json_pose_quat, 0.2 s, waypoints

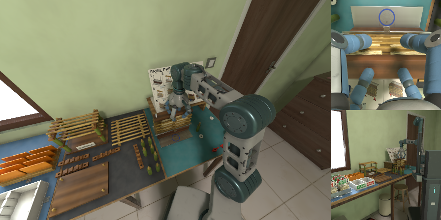R 447 327 230, 0 0 -100, -2 100 0, 68, tips 0 -43 158, 44 0 157, 0 44 157, -44 0 157. Base. Head 25 45. Camera 14 198 706, 64 30 -71, 42 -91 0
{"arm": {"position": [0.447, 0.327, 0.230], "rotation": [0.002, -0.009, 1.000, 0.001], "gripper": 0.068, "thumb": [0.000, -0.043, 0.158], "index": [0.044, 0.000, 0.157], "middle": [0.000, 0.044, 0.157], "ring": [-0.044, 0.000, 0.157]}, "base": [0.000, 0.000, 0.000], "head": [0.437, 0.784]}

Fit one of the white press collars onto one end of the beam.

{"arm": {"position": [0.459, 0.185, 0.182], "rotation": [0.000, -0.005, 1.000, 0.000], "gripper": 0.035, "thumb": [0.000, -0.025, 0.156], "index": [0.025, 0.000, 0.155], "middle": [0.000, 0.025, 0.155], "ring": [-0.026, 0.000, 0.155]}}
